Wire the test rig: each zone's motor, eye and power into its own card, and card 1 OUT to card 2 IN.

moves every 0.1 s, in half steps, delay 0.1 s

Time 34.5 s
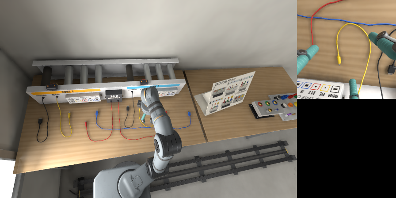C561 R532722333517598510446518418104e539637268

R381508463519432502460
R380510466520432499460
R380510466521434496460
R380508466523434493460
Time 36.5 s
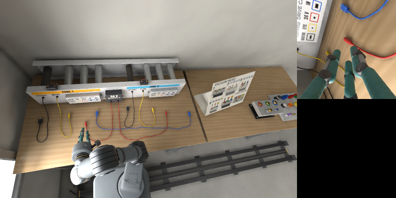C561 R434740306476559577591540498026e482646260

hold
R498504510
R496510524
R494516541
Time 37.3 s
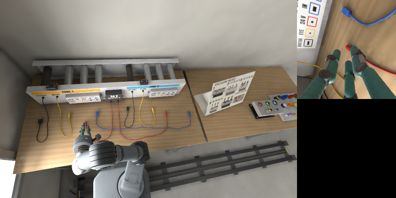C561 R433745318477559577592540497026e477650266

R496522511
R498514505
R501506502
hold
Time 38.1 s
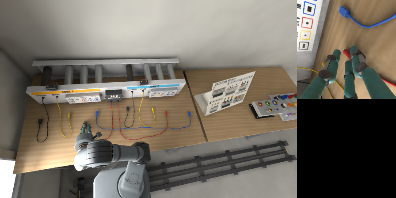C561 R433748320477558578591541497022e475652266

R496502502498498501481
hold
R500502500500500500500
hold
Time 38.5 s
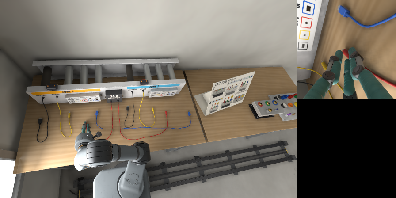C561 R433749320476559577591541497016e475652266

hold
R500494500
R500482500
R499466507500502500500
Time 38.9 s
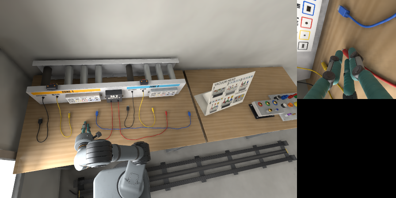C561 R433748320477559577592540497015e476651267

R497452521500504500500
R493450544500506500500
R489460568500508500500
R486472583503510501500
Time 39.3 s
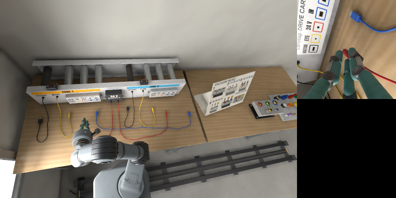C561 R432739326479560578591540494015e481646272

R486482583503510501500
R489488572503508501500
R492494560501508502500
R494498546501506502500
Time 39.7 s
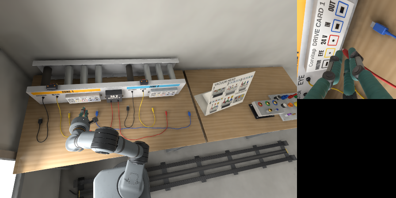C561 R429735343485559579591540487015e479648279

R494500532
R495500518502500499500
hold
hold
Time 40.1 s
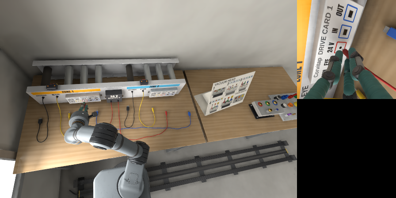C561 R428735349487559580590540486015e478649282

hold
hold
R500500504
R498500510
R499502512
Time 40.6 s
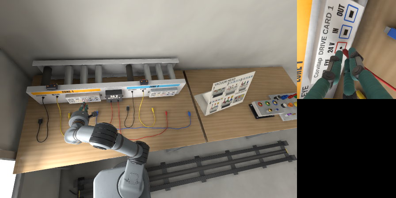C561 R428735350487559580590540486015e477649282

R499502512
R498500510
R499498512
R499500516
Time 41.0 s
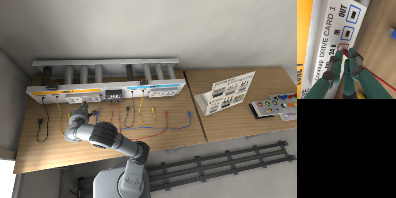C561 R427735351487559580591540486015e477649283

R502500521
R502502526
R504502530
R504502531
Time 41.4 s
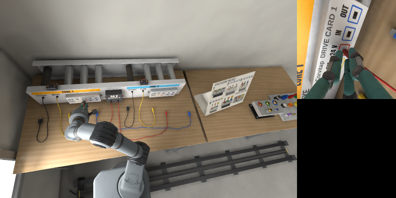C561 R427735353486560579591540486015e478649284

hold
R504502518
R503502510
R502500504
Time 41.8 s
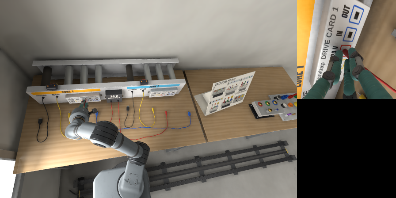C561 R427735353486560579591540486015e478649284

R500500500
R501500497
hold
hold
